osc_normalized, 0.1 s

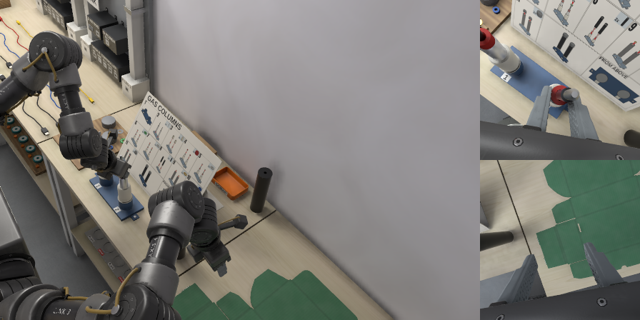R 485 -371 331, 26 0 -97, 0 -100 0, 64. L 466 112 189, 44 25 -86, 50 -87 0, 24. Camera 117 -787 1255, 48 51 -72, 80 -58 13

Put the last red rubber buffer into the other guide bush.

[0.000, 0.000, 0.000, 0.000, 0.000, 0.000, -0.16, -0.004, -0.006, -0.009, 0.000, 0.000, 0.000, 0.59]
